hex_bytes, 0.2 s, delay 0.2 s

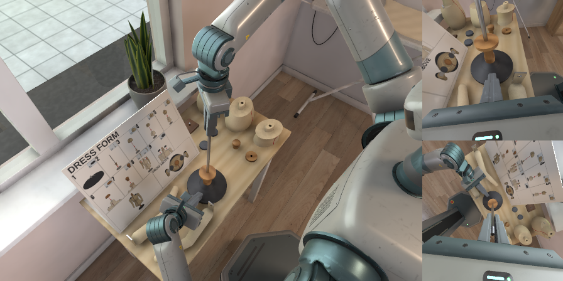R 17 599 469, 0 100 0, -27 0 96, 9. L -12 919 412, 36 66 66, 88 0 -47, 0. Base. Camera 948, 3 81 58, 100 -4 0

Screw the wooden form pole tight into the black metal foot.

8008008007FD7FD9CAFF4800800800800800800FFE800800800
